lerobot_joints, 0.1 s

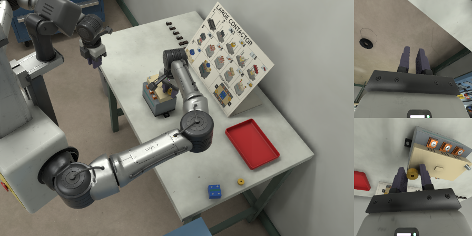R joints 95 23 -96 84 96 -87 -126, 579 -82 130, -1 0 -100, -12 99 0, 31. L joints 114 48 -109 122 103 -81 72, 430 198 175, 0 0 -100, 2 -100 0, 18. Torso joints 231. Base. Camera -124 -655 1188, 48 35 -81, 69 -72 9
{"right_j1.pos": 95.4, "right_j2.pos": 22.9, "right_j3.pos": -96.0, "right_j4.pos": 84.1, "right_j5.pos": 96.0, "right_j6.pos": -86.9, "right_j7.pos": -126.3, "right_grip.pos": 33, "left_j1.pos": 114.0, "left_j2.pos": 47.8, "left_j3.pos": -108.9, "left_j4.pos": 122.0, "left_j5.pos": 103.2, "left_j6.pos": -81.1, "left_j7.pos": 71.8, "left_grip.pos": 19, "t1.pos": 231.4, "forward.pos": 0.0, "left.pos": 0.0, "turn_left.pos": 0.0}

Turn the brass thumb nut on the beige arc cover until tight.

{"right_j1.pos": 94.5, "right_j2.pos": 22.9, "right_j3.pos": -94.6, "right_j4.pos": 84.1, "right_j5.pos": 94.9, "right_j6.pos": -88.1, "right_j7.pos": -149.2, "right_grip.pos": 13, "left_j1.pos": 114.0, "left_j2.pos": 47.8, "left_j3.pos": -109.0, "left_j4.pos": 122.0, "left_j5.pos": 103.2, "left_j6.pos": -81.1, "left_j7.pos": 71.9, "left_grip.pos": 19, "t1.pos": 231.5, "forward.pos": 0.2, "left.pos": 0.1, "turn_left.pos": 0.0}
